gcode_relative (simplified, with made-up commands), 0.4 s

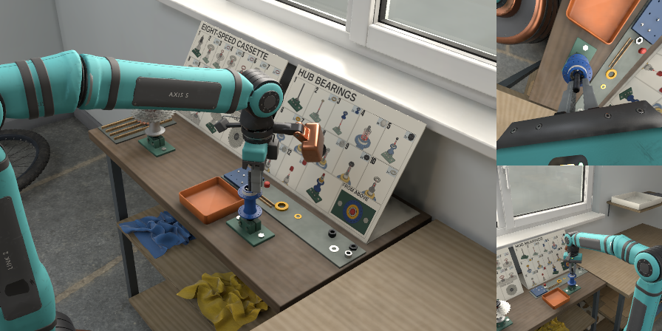R 574 -46 135, 0 0 -100, 71 70 0, 14. Camera -57 -912 873, 48 69 -54, 82 -58 0

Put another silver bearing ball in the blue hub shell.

G91 G1 X49.3 Y32.6 Z0.6
